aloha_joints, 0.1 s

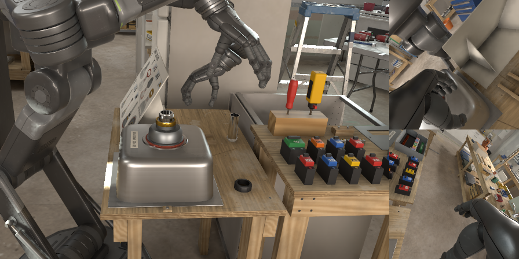R joints 83 44 -68 104 -122 88 -125, 529 -187 392, 0 0 -100, 100 0 0, 96, tips 15 -12 123, 21 106 124, 4 106 125, -13 107 122, -28 104 102. L joints 85 28 -103 86 -59 89 63, 371 119 207, -1 -1 -100, 98 18 -1, 52, tips 15 -14 125, 21 -80 125, 4 -81 126, -13 -83 122, -27 -85 110. Torso joints 375. Base. Camera 675 -995 623, -25 88 -41, 95 30 7
[1.485, 0.495, -1.801, 1.497, -1.026, 1.561, 1.108, 0.54, 0.015, -0.014, 0.125, 0.021, -0.080, 0.125, 0.004, -0.081, 0.126, -0.013, -0.083, 0.122, -0.027, -0.085, 0.110, 1.451, 0.770, -1.179, 1.821, -2.123, 1.529, -2.188, 1.00, 0.015, -0.012, 0.123, 0.021, 0.106, 0.124, 0.004, 0.106, 0.125, -0.013, 0.107, 0.122, -0.028, 0.104, 0.102, 0.375, 0.000, 0.000, 0.000]

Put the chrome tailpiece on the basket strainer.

[1.447, 0.690, -1.792, 1.482, -0.997, 1.417, 1.258, 0.58, 0.015, -0.012, 0.125, 0.021, -0.082, 0.125, 0.004, -0.082, 0.126, -0.013, -0.083, 0.122, -0.027, -0.085, 0.110, 1.451, 0.769, -1.179, 1.820, -2.123, 1.529, -2.188, 1.00, 0.015, -0.012, 0.123, 0.021, 0.106, 0.124, 0.004, 0.106, 0.125, -0.013, 0.107, 0.122, -0.028, 0.104, 0.102, 0.375, 0.000, 0.000, 0.000]
